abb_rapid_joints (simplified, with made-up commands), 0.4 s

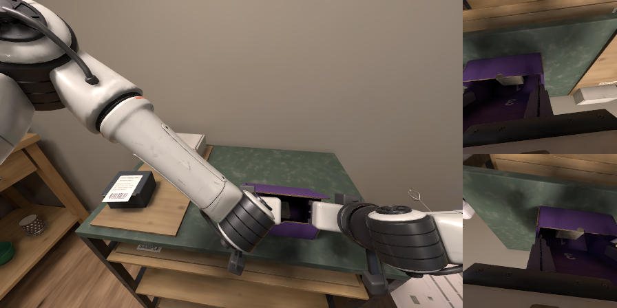R joints 114 45 -127 136 -141 68 107, 491 -172 987, 72 3 -70, -1 100 3, 2. L joints 120 5 -124 120 -123 71 129, 485 20 988, 72 2 -70, -5 100 -2, 2. Torso joints 387. Base. Camera 157 13 1374, 81 12 -57, 15 -99 0
T_ROB_R: MoveAbsJ [114.3,44.6,-126.7,135.7,-141.4,68.4,107.3], v10, fine, tool0;
T_ROB_R: g_MoveTo 1.8;
T_ROB_L: MoveAbsJ [119.6,4.6,-123.8,120.0,-122.7,70.9,129.0], v10, fine, tool0;
T_ROB_L: g_MoveTo 1.8;
Set_torso [387.1];
Set_base [0.0,0.0,0.0];

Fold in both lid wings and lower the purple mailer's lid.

T_ROB_R: MoveAbsJ [114.3,45.0,-126.8,135.7,-141.3,67.8,107.0], v10, fine, tool0;
T_ROB_R: g_MoveTo 0.0;
T_ROB_L: MoveAbsJ [119.4,4.4,-123.7,120.0,-123.2,71.5,129.9], v10, fine, tool0;
T_ROB_L: g_MoveTo 15.8;
Set_base [0.0,-0.1,0.0];
